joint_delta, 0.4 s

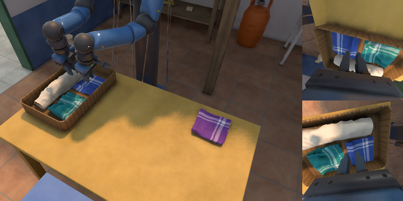R joints -18 16 88 3 -112 -71, 474 -73 127, -15 0 -99, -99 0 15, 21. L joints -18 15 88 17 -106 -67, 474 25 126, -15 -24 -96, 99 0 -16, 20. Torso joints 763. Base. Camera 1042 645 810, -61 -32 -72, -48 88 2

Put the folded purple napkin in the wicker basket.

R455471547494510543516 L521444582492495477516 B500500500
